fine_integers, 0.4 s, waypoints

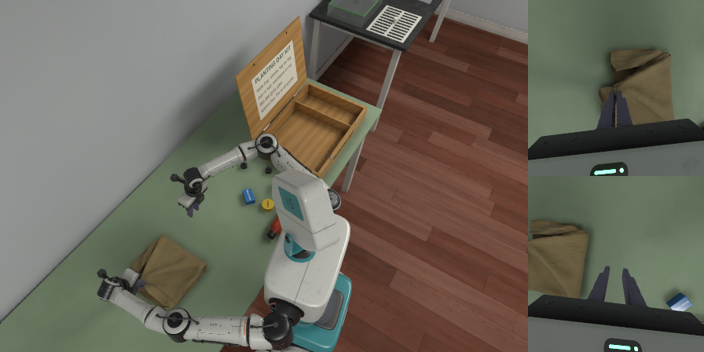R 576 -138 143, 14 3 -99, -17 -98 -6, 30. L 645 198 46, 2 -44 -90, -14 -89 43, 5. Base. Camera -30 551 1621, 22 -54 -81, -92 -38 0
57644,-13823,14284,-30752,2754,-2161,2979,64492,19792,4645,26863,-1873,730,492,0,0,0

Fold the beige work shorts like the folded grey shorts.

57644,-13827,14281,-30754,2754,-2158,2979,64874,20821,3396,26453,-748,896,0,3,0,3
